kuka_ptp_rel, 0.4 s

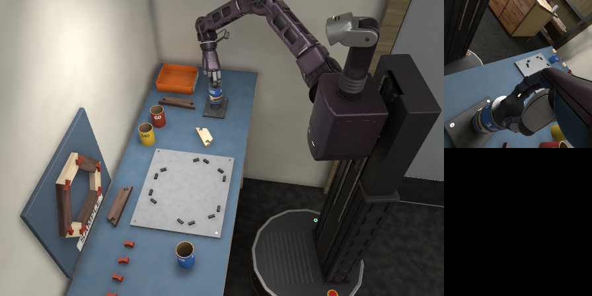R joints -46 129 -5 73 -3 75 46, 405 -402 155, 0 1 -100, -15 99 1, 32, tips 12 16 104, 20 61 106, 5 61 105, -9 36 47, -18 35 43. Torso joints 690. Base. Camera 432 794 1165, -3 -64 -77, -100 5 0

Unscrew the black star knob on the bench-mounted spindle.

PTP_REL {A1 5.76, A2 -1.42, A3 -4.69, A4 5.35, A5 3.15, A6 -8.02, A7 8.02}
GRIP(46.4)
SET_thumb({thumb_x -1.7, thumb_y -24.4, thumb_z 4.1})
SET_index({index_x 1.6, index_y 17.9, index_z 2.1})
SET_middle({middle_x 0.2, middle_y 16.9, middle_z 3.3})
SET_ring({ring_x 0.2, ring_y -1.2, ring_z 2.3})
SET_little({little_x -0.3, little_y -1.0, little_z 2.0})
